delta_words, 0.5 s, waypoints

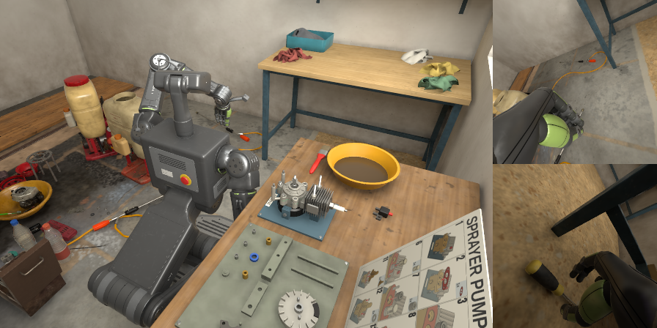R 194 1391 811, 25 96 -14, 53 -1 85, 46, tips 15 16 124, 23 77 125, 6 77 125, -10 40 66, -21 39 59. L -110 757 1349, -1 100 0, 9 0 -100, 0, tips 15 -41 124, 21 -51 126, 4 -49 125, -12 -51 122, -28 -53 109. Base. Camera 1476, -1 60 80, 100 2 0

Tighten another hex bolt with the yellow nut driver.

R right 13 down 3 away 4 tipaway 0t500500500i499500500m500500500r500500500l500500499 L right 0 tipaway 0 open 1t501496499i500502499m500500500r500500500l500499500 B500500500
